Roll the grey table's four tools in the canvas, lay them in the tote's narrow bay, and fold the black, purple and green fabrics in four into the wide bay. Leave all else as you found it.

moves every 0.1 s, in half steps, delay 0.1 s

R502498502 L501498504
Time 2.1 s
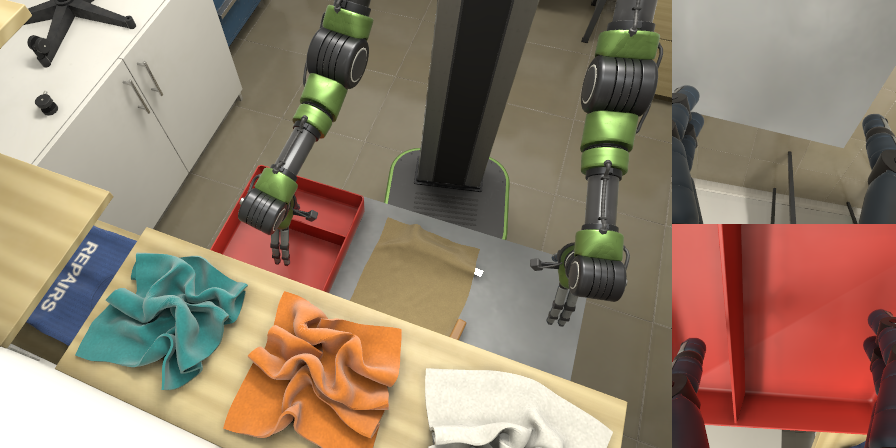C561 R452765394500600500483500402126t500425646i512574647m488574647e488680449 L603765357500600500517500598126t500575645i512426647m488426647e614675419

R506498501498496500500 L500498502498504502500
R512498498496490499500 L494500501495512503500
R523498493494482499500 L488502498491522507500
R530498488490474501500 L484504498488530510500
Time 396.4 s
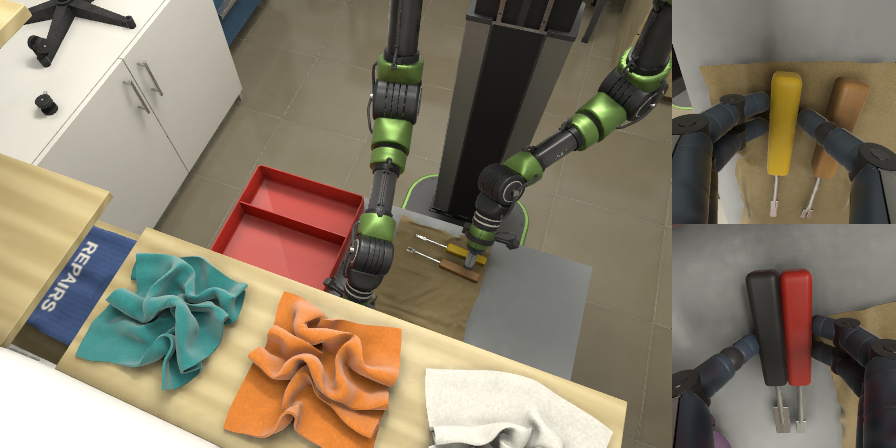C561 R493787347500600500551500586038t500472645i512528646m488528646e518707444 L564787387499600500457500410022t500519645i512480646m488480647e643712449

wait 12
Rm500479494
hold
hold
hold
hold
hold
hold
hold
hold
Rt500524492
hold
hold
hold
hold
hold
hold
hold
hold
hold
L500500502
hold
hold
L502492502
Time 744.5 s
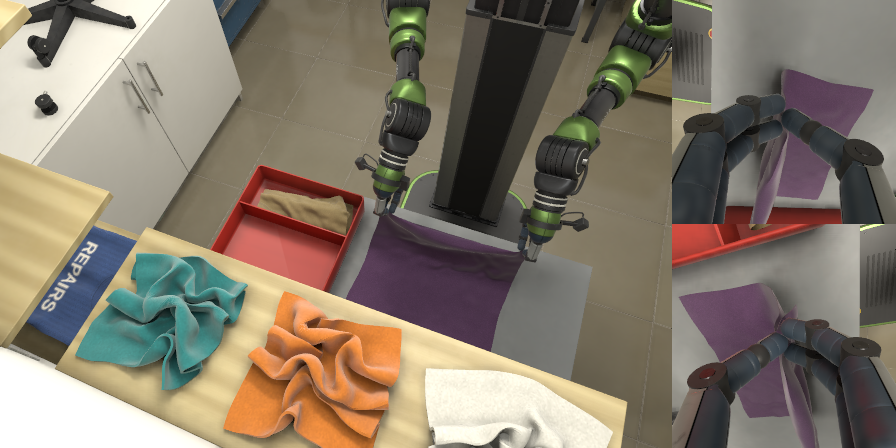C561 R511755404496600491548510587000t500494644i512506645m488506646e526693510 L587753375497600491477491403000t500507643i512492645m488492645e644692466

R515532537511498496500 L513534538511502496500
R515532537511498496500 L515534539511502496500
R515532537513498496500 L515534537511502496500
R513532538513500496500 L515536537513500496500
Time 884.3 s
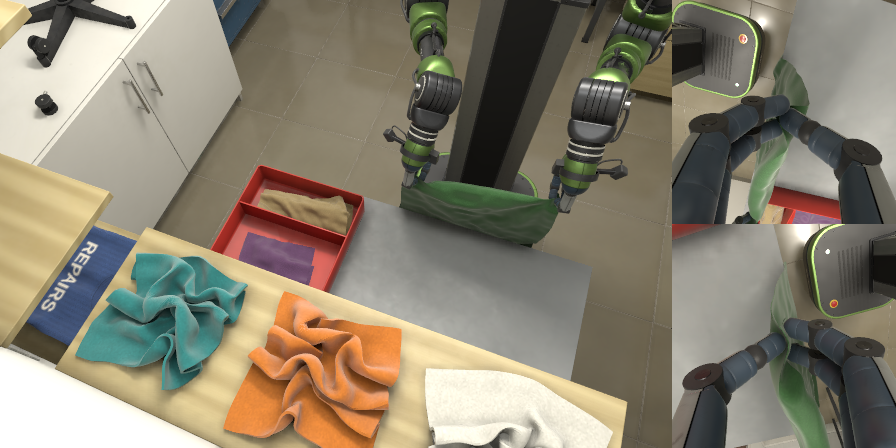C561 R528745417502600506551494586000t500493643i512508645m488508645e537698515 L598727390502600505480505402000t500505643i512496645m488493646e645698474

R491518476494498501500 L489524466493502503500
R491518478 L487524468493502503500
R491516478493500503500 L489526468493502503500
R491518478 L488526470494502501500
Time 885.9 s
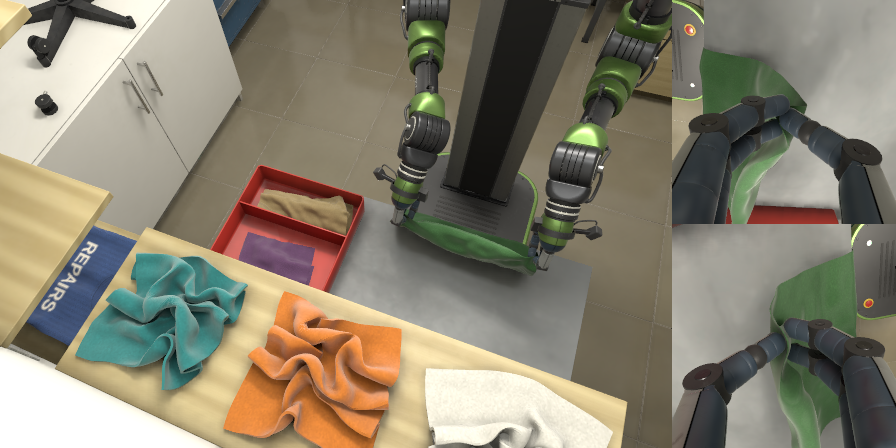C561 R521760400498600495550505587000t500493643i512508645m488508645e537698505 L590749367497600492477491403000t500505643i512496645m488493646e639698464

R493522481 L490532472493500503500
R493522481496500501500 L490532474493500503500
R493522481496500501500 L490530474493500503500
R493522481494500501500 L490530472493500503500
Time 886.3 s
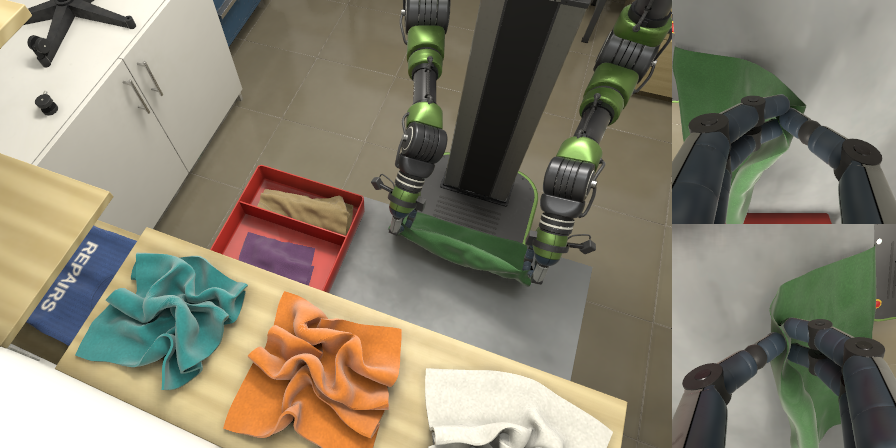C561 R520764396497600493549507587000t500493643i512508645m488508645e537698501 L587755362495599488477487403000t500505643i512496645m488493646e637698461

R491522480 L490530472492500503500
R491522480495500503500 L490532472
R493522481495500503500 L490532472493500503500
R493522479493500503500 L490530472493500503500
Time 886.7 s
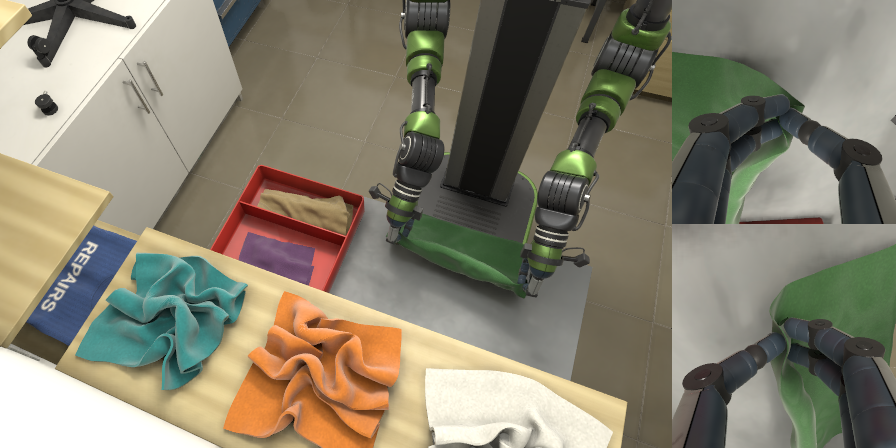C561 R518768392496600491549510587000t500493643i512508645m488508645e536698498 L585760356494599484478483404000t500505643i512496645m488493646e635698458

R493522481494498501500 L490530474492500503500
R493522481494500501500 L490530472
R493522481494500501500 L490532474494502501500
R493522481493500503500 L490532472494502501500
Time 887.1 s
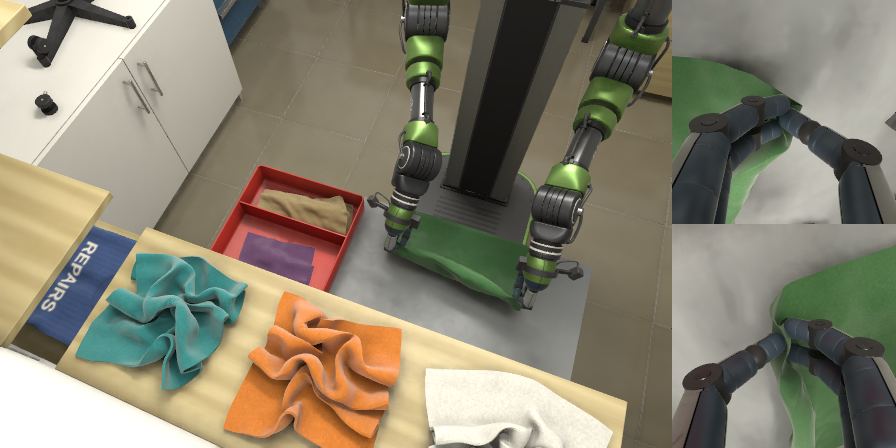C561 R517772388495599488549513586000t500493643i512508645m488508645e536697495 L583766351493598481478480405000t500505643i512496645m488493646e633697453

R492524483 L490532474493502503500
R493522481493500503500 L490532472493502503500
R493522481493500503500 L490532472494502501500
R493524481493500503500 L490532472494502501500
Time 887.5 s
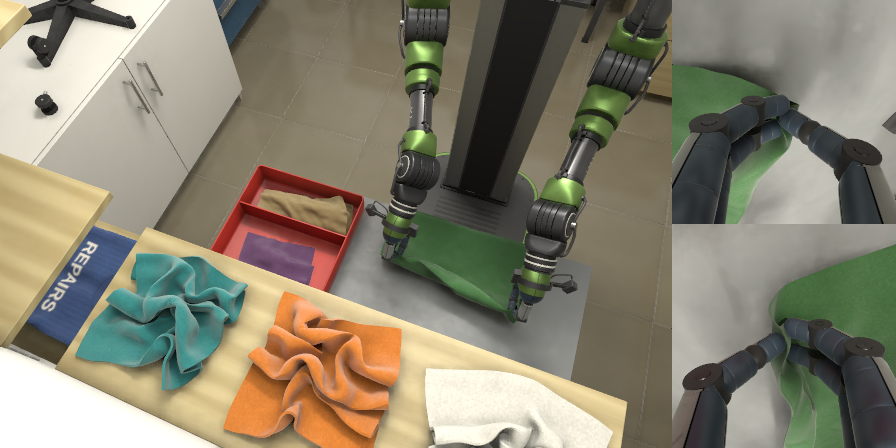C561 R515777385494599484548517586000t500493643i512508645m488508645e535697491 L581772346491597477477476406000t500505643i512496645m488493646e630696448

R492524483493500503500 L490530474494502501500
R492522483490498502500 L490530474
R494524485489498504500 L490532474494500501500
R496520487487496506500 L490532472493500503500
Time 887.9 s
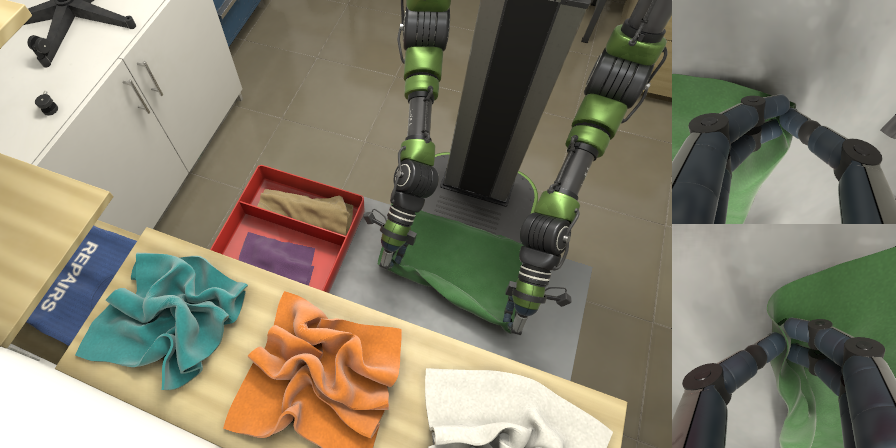C561 R514781381492598480547522585000t500493643i512508645m488508645e535696487 L579778341491596475476473407000t500505643i512496645m488493646e627694442

R498518490487496506500 L490530474493502503500
R499514496487496504500 L493524479
R500510498492496503500 L494518485
L497508493498500500500
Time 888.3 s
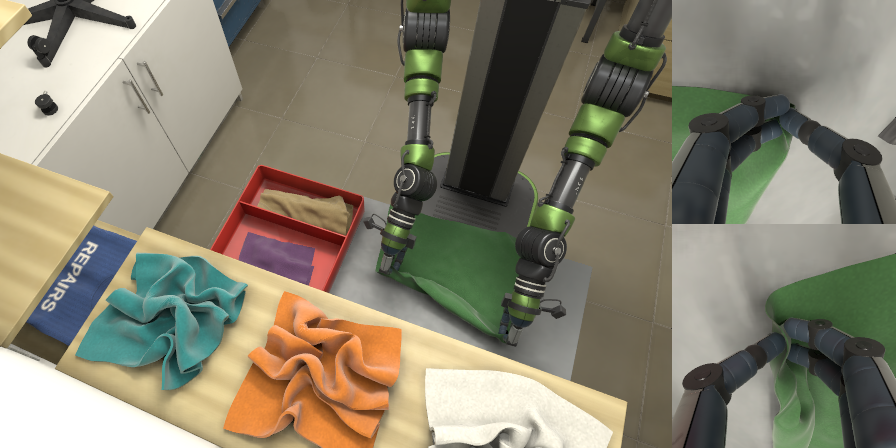C561 R513785379489596472545529584000t500493643i512508645m488508645e535696485 L577784336489595472476470408000t500505643i512496645m488493646e623691434

hold
hold
L502498502
hold
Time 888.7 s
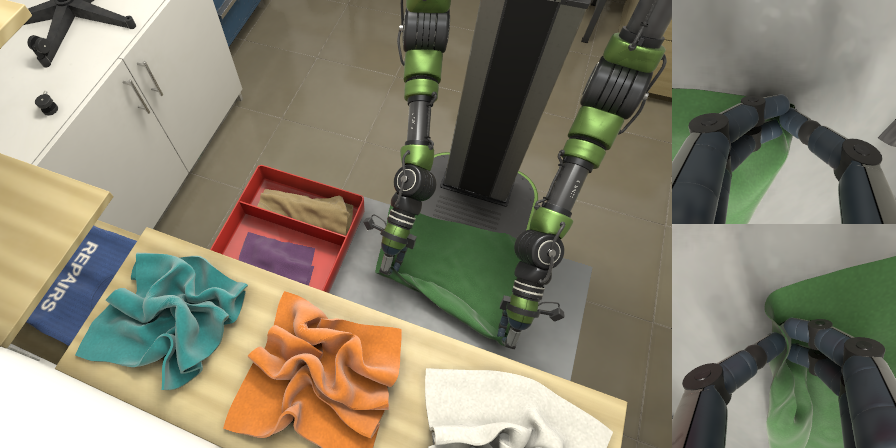C561 R513785379489595471544530585000t500493643i512508645m488508645e535696485 L577785335489595471476469408000t500505643i512496645m488493646e622690432

hold
hold
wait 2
L501496504
hold
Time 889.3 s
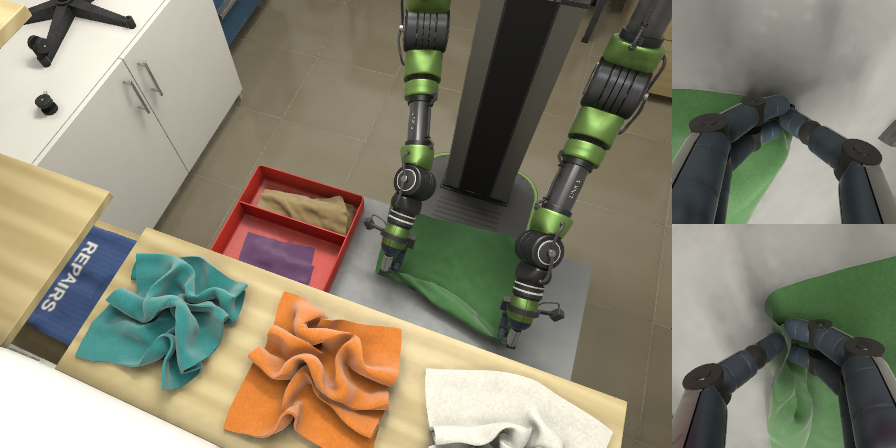C561 R513785379489595471544530585000t500493643i512508645m488508645e535696485 L577785335489595471476469408000t500505643i512496645m488493646e622690432

hold
L500496502
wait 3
Rt500502499i500497499m500498499 L502498502i500501500
Rt500497501i500501500m500502500 L502500502t500502501i500497501m500499500
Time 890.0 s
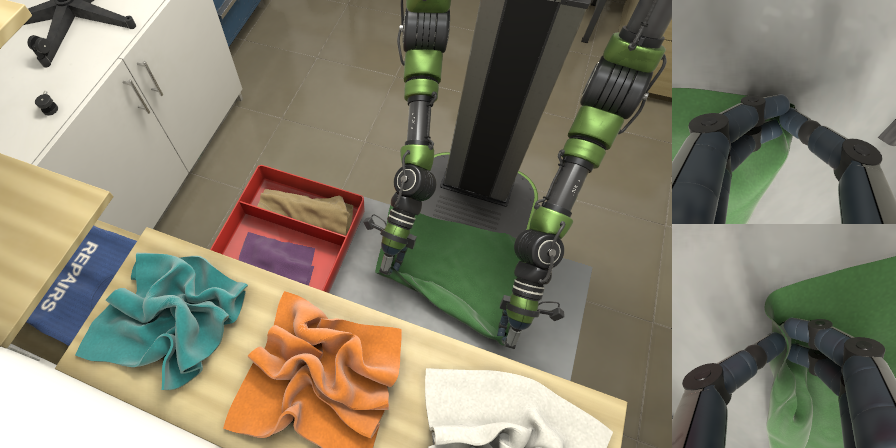C561 R513785379489595471544530585000t500493643i512508645m488508645e535696485 L577785335489595471476469408000t500505643i512496645m488493646e622690432

R500498500t500491502i500507501m500508501 L502502500t500509502i500491502m500494501
R500500498 L500502500
R498500498t500488502i500511501m500511501 L500500498t500512502i500489501m500490501
R498500498t500494501i500506501m500505501 L498500498t500505501i500495500m500495500
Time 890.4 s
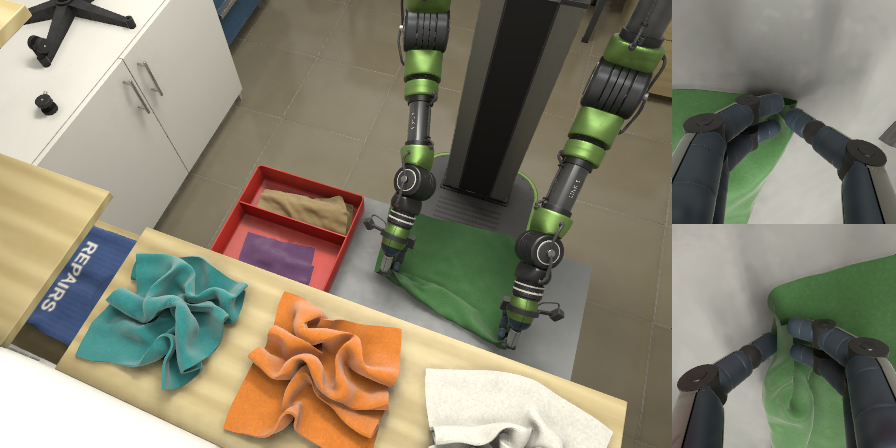C561 R513785379489595471544530585010t500486644i512513646m488513646e535696485 L577785335489595471476469408005t500512645i512489646m488489646e621690431

R498500498t500492501i500508501m500508501 Lt500508500i500492500m500492500
R498498498t500496500i500504500m500504500 L498498500t500504500i500496500m500496500
R500488500t500489500i500512500m500512500 L500486502t500511500i500489500m500489500
R500476502t500484500i500516500m500516500 L503472505t500517500i500482500m500482500
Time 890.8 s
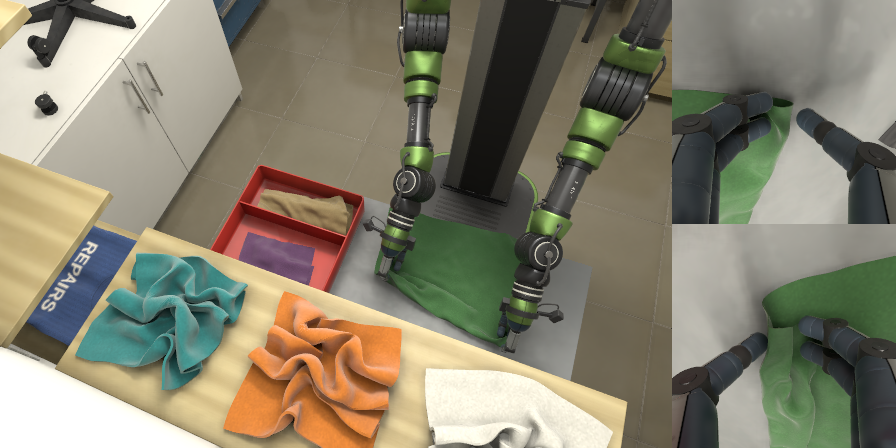C561 R513786378489595472544530585027t500478646i512521647m488521647e535695484 L577786334489595471476469408022t500520645i512481646m488481647e621689430

R501462506t500486500i500514500m500514500 L506456515t500516500i500483500m500483500
R504456513 L510448528
R505454523 L514454544502502498500
R505460533502498500500 L516466557504504499500
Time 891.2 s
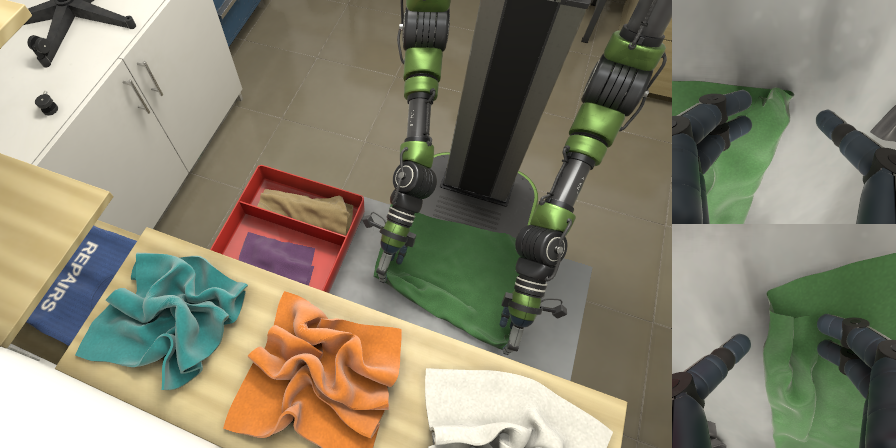C561 R513780378489595471544530584056t500463646i512535647m488536647e535696488 L577780336489595471476469408054t500536645i512465646m488465647e624692437

R506470543504498499500 L519476563504504499500
R505478547506498499500 L521480566504504499500
R505482549506498499500 L521482566505502497500
R507482552506496499500 L521482564505502497500
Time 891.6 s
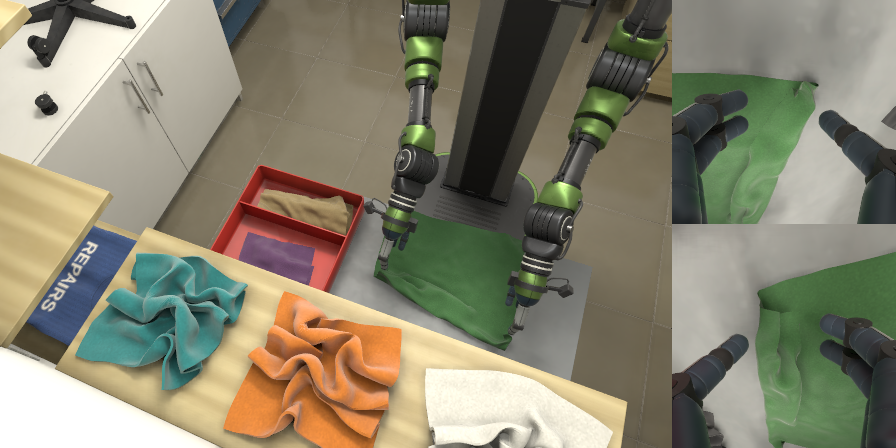C561 R514774385490596473543529586058t500462646i512537647m488537647e536698496 L581774347490596473474472408057t500538645i512463646m488463647e630696449

R507486552506496499500 L519484563505502497500
R508488554506498499500 L521486566506502499500
R508494554506498499500 L520492568507502497500
R509498552507498497500 L521498566507502497500
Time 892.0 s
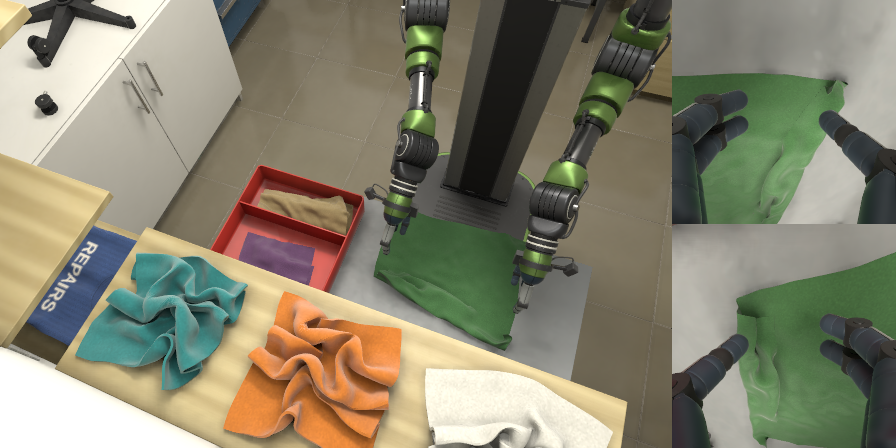C561 R515772394491597477542525587058t500462646i512537647m488537647e537698505 L584772358491597476472475407057t500538645i512463646m488463647e636698459

R509504552508498497500 L521506566507502497500
R509508552508498497500 L521510566508502497500
R510510552508498497500 L521512566508502497500
R510512552508498497500 L521512566508502497500
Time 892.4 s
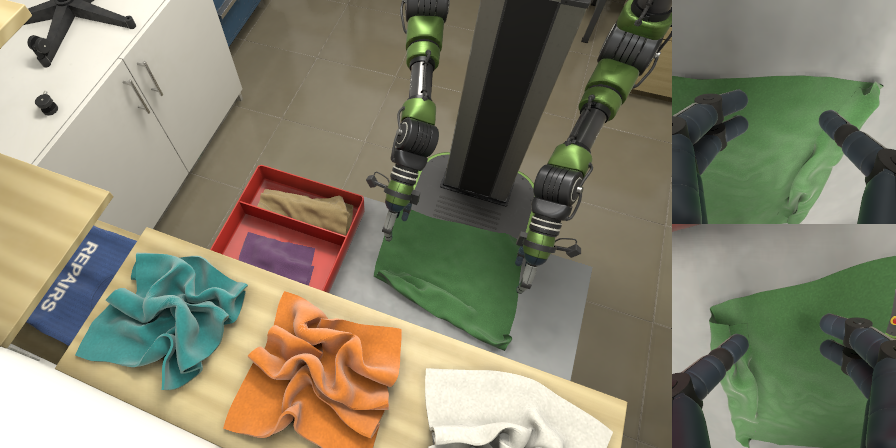C561 R517772403493598481541520589058t500462646i512537647m488537647e538698512 L588772370493598480470479407057t500538645i512463646m488463647e641698468

R510512552508498497500 L521510566508502497500
R510512552508498497500 L521512566508502497500
R510510552507498497500 L521512566508502497500
R511510550507498497500 L519512563507502497500
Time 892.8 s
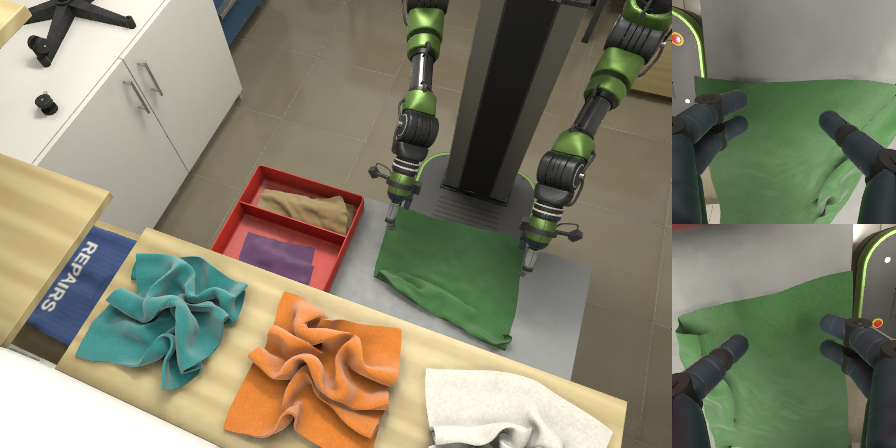C561 R519774412494599486540515590058t500462646i512537647m488537647e538697518 L592774381494599486469484406057t500538645i512463646m488463647e646697475

R508508542506498499500 L516508555507502497500
R507506531 L512506540
L507504523
hold
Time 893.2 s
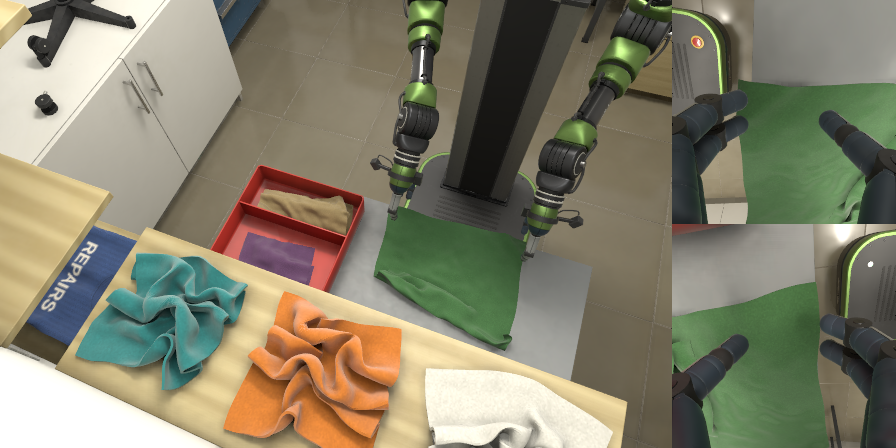C561 R520776420496599489539511591058t500462646i512537647m488537647e539696523 L595776391496599489468489406057t500538645i512463646m488463647e650696481

hold
hold
hold
hold
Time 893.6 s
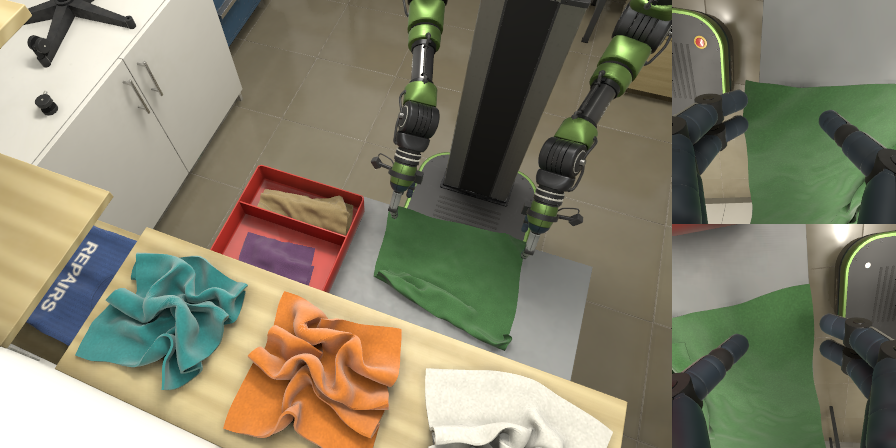C561 R521776421496599490539511591058t500462646i512537647m488537647e539696524 L595777392496599490468489406057t500538645i512463646m488463647e651696481

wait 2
R499506504 L499508504
R497516506500498500500 L501516508500502500500
R493526509498496500500 L500526512498504500500
R493532509498496502500 L500532514496504499500
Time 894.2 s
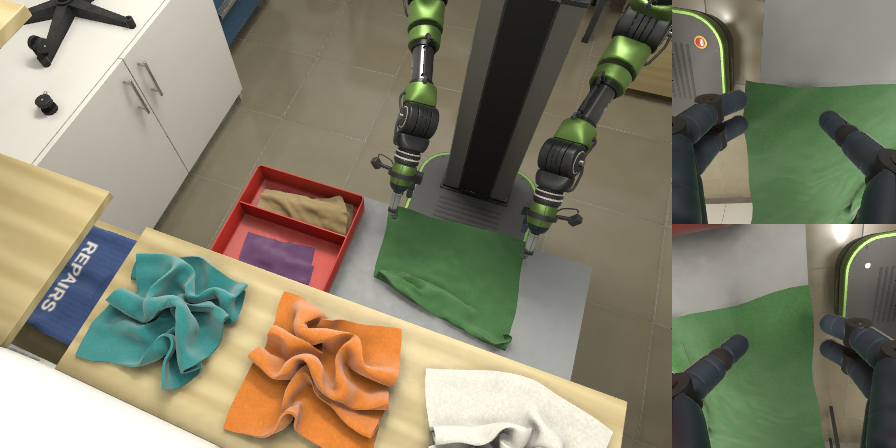C561 R520778421496599490539511591058t500462646i512537647m488537647e539696524 L595778392496599490467489406057t500538645i512463646m488463647e651696481

R490536511496496501500 L500536516496504501500
R492536511 L499536518496504501500
R493530509498498502500 L500530516
R495522507498498502500 L500522512
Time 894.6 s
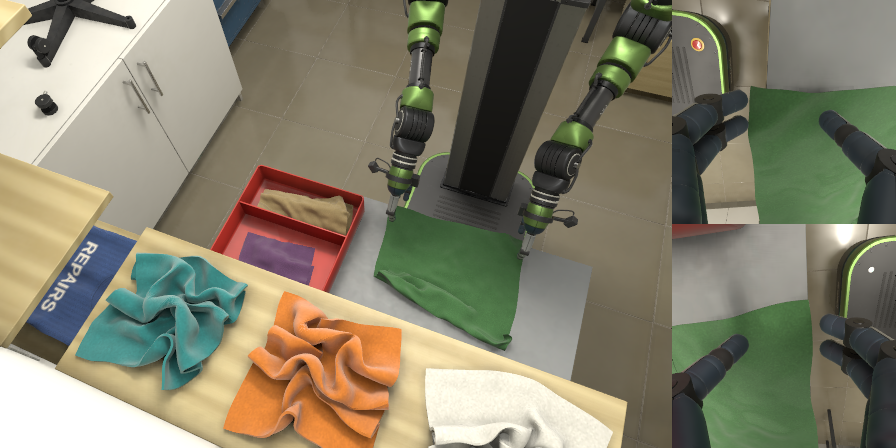C561 R519784422496599488537513592058t500462646i512537647m488537647e540696524 L595784395496599488465487407057t500538645i512463646m488463647e651696481

R497514504 L501514506
R499510504 L500510502
R500510502 L500510502
R500510502 L500512502
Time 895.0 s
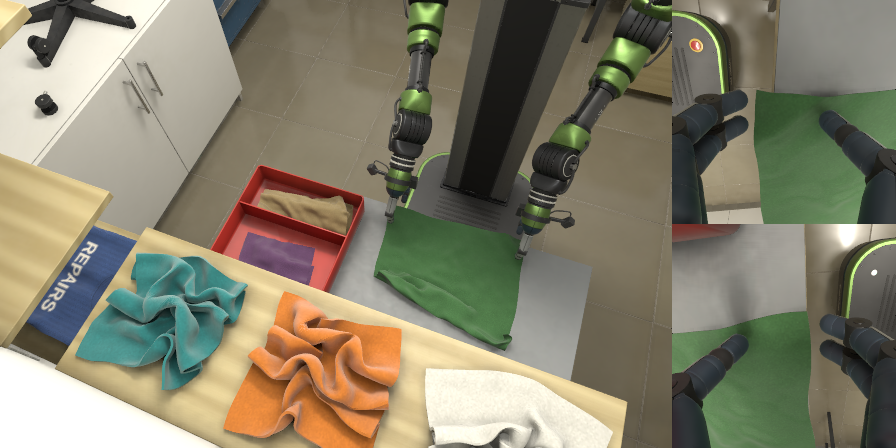C561 R518787423495599487536514592058t500462646i512537647m488537647e540696523 L595787396495599487464486408057t500538645i512463646m488463647e651696481

R500512502 L502512502
R500512502 L502512500
R500510502 L500508500
R502506500 L500506500
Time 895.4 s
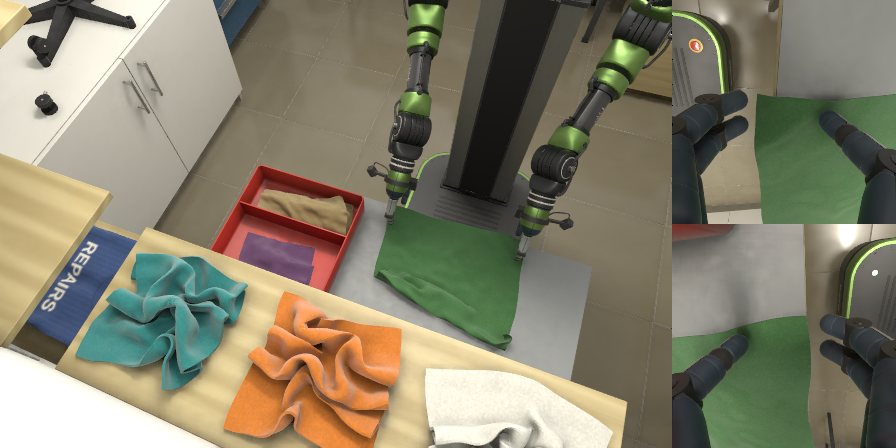C561 R518789423495599487536514592058t500462646i512537647m488537647e540697522 L595790396495599487464486408057t500538645i512463646m488463647e651696480

R501504504
R503502507 L501504504
R504500511 L503502505498500500500t500501500
R504500513498500502500 L503502507
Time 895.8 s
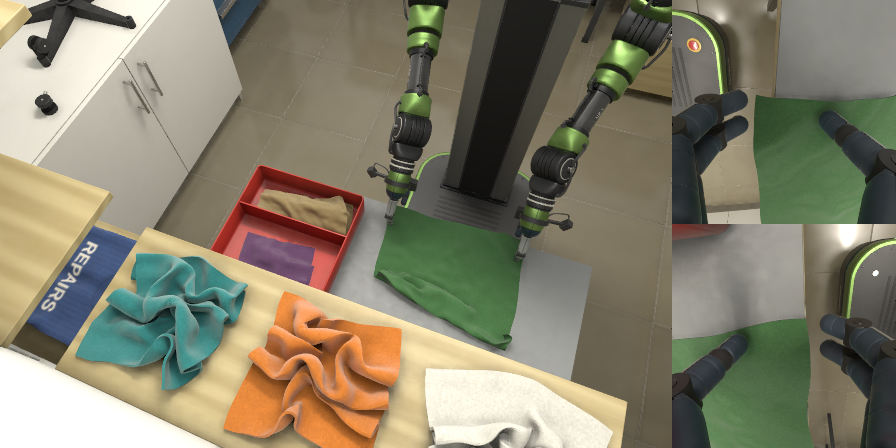C561 R518790424495599487536514592058t500461646i512537647m488537647e540697522 L595790396495599487464486408057t500538645i512463646m488463647e651696480

R504500513t500501500
R506500513 L501502506
R506500513 L501502506500500502500
R506500513
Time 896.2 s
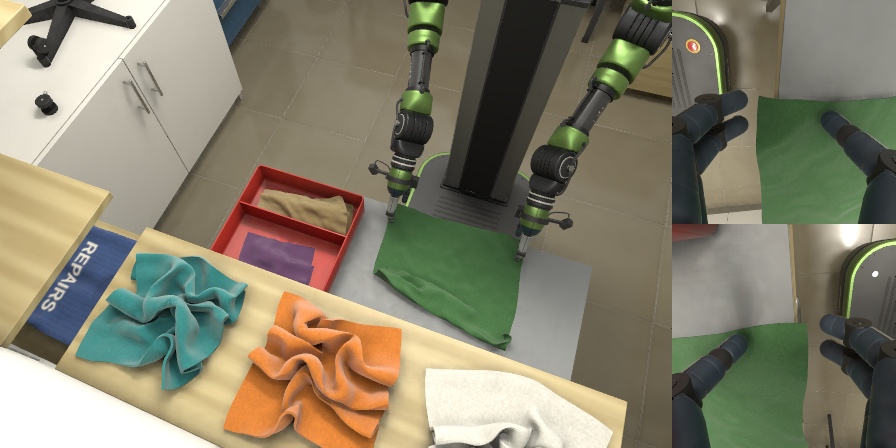C561 R519790426494599486536515592058t500461646i512537647m488537647e540696524 L595790397495599486464485408059t500539645i512463646m488463647e651696480

R504500511 L503502505
R503500508498500500500 L503502505498500500500t500498501
R501496508493500503500 L503498507494500501500
R501494508487500504500t500501500 L505494509490500502500
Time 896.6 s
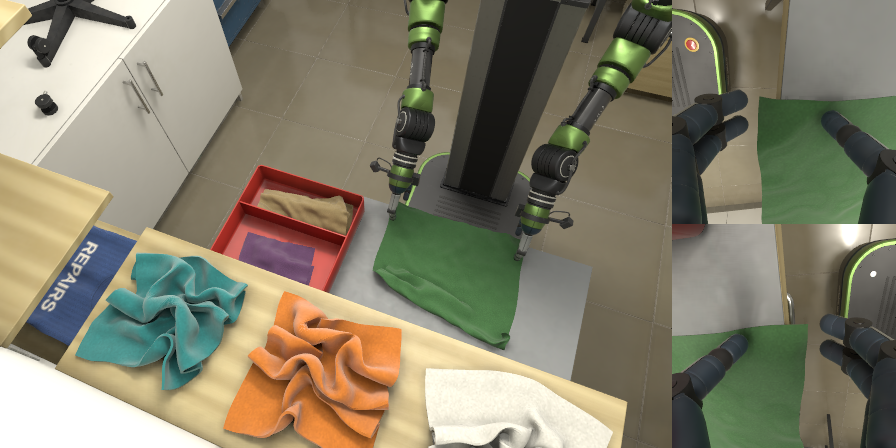C561 R520790427494599486536516592058t500462646i512537647m488537647e540696526 L596790397494599485465484408059t500540645i512463646m488463647e652696481

R503490508481500507500 L504492511483500506500t500498500
R505490509476500509500 L504490513476500509500
R504492511476500509500 L504492515474500510500t500500499
R505496509476500509500 L504496513476502511500
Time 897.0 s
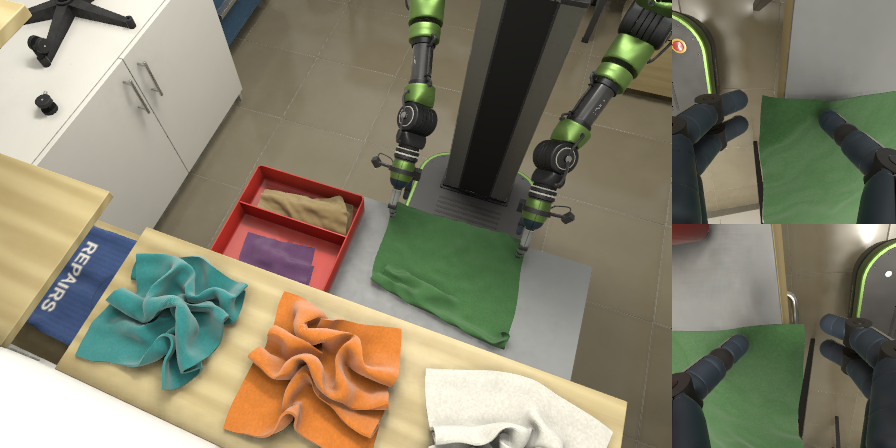C561 R520789428490597476535526590057t500462646i512537647m488537647e540695531 L596789398491597476465474410057t500537646i512463646m488463647e655695484

R502500510476500509500 L504500511476500509500
R503504508474500510500 L502504510475500508500
R503504508472500510500 L503506508472500510500
R507506507470498510500 L501506508472502512500
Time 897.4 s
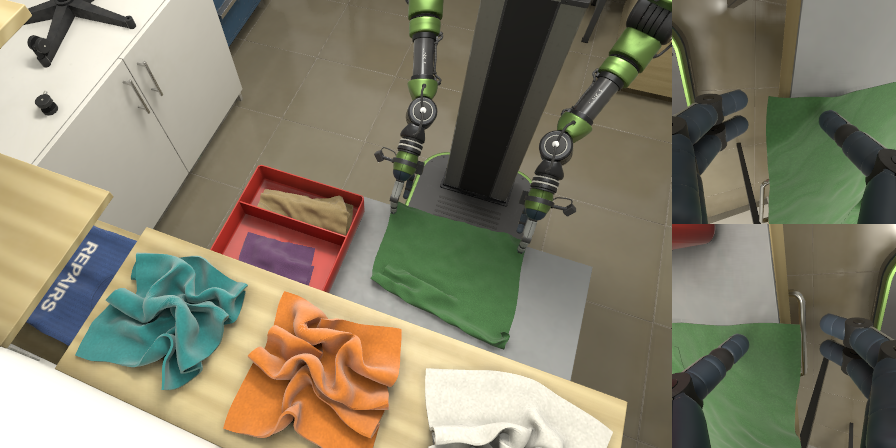C561 R520789430485592463534540585057t500462646i512537647m488537647e539693535 L597789400486592462467460415057t500538645i512463646m488463647e659694485

R507506507470498510500 L501508510472502512500
R507508505470498510500 L501508510472500512500
R505510505470500510500 L501510508472500512500
R503512505472500510500 L501512504472500510500
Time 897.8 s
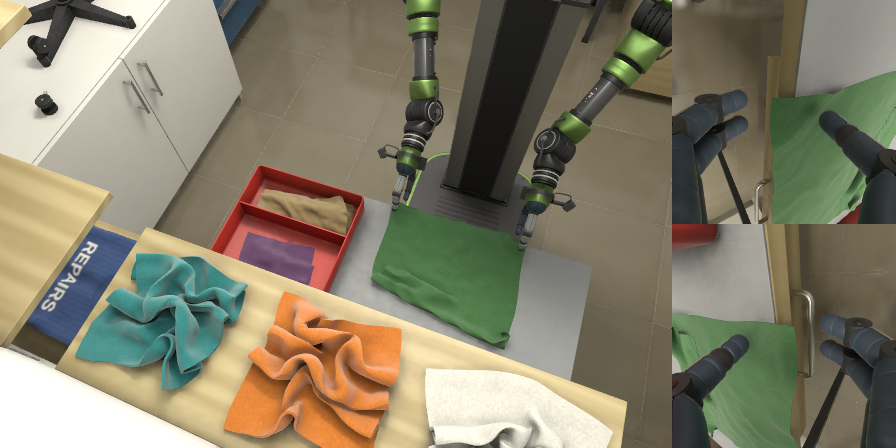C561 R521790431479583448530556577057t500462646i512537647m488537647e536693535 L597790401480583447470444423058t500538645i512463646m488463647e661694483

R501514504475500508500 L500514502474500510500
R500514500479500507500 L500514500479500507500
R500512498485500506500 L498512498485500506500
hold
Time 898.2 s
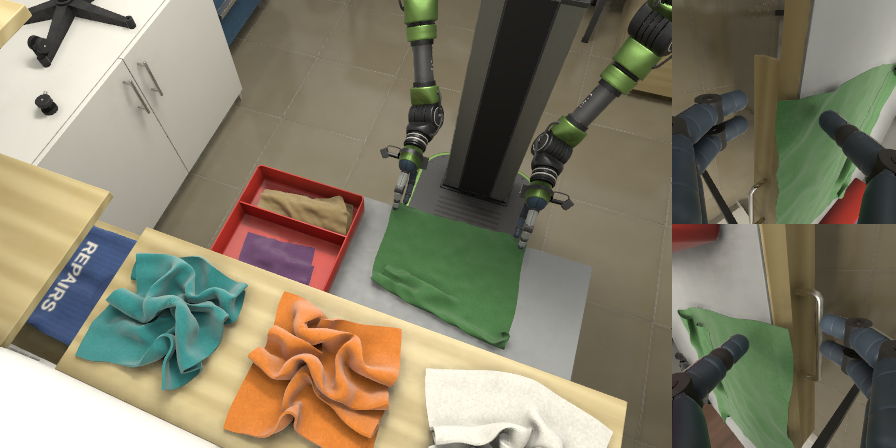C561 R521792431475572435526570567057t500462646i512537647m488537647e534695530 L597793402475572435474430433058t500538645i512463646m488463647e658695478

hold
R500500500
L502500502
hold
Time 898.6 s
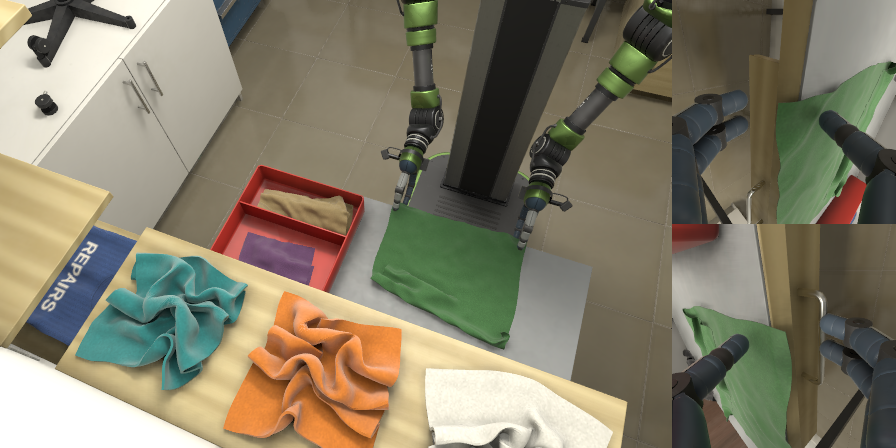C561 R521793431474569433525572564057t500462646i512537647m488537647e534695527 L597793401474569433475428436058t500538645i512463646m488463647e656696476

R498500498 L500500500
R499500494 L499500494
R498498488 L498498488
R496498483 L496498483
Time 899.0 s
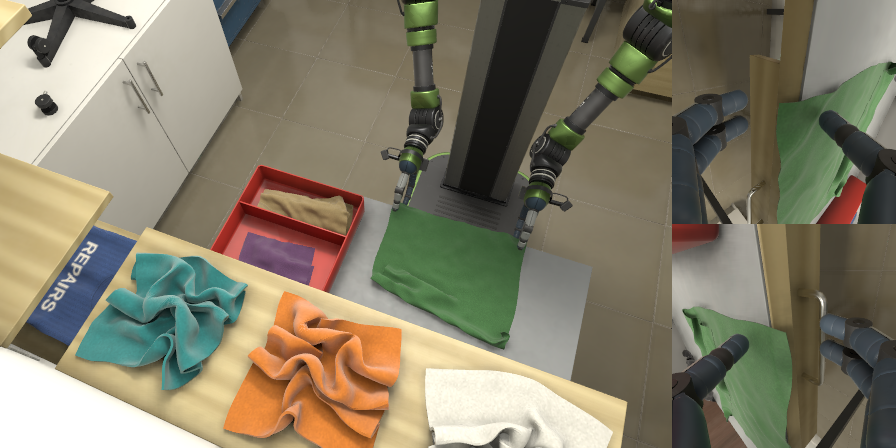C561 R521793430474569433525572565057t500462646i512537647m488537647e534696527 L597793401474569433475428435058t500538645i512463646m488463647e656696476

R495498479 L495496479
R493498479 L493496479
R493496481 L495496479
R494496485 L494498483
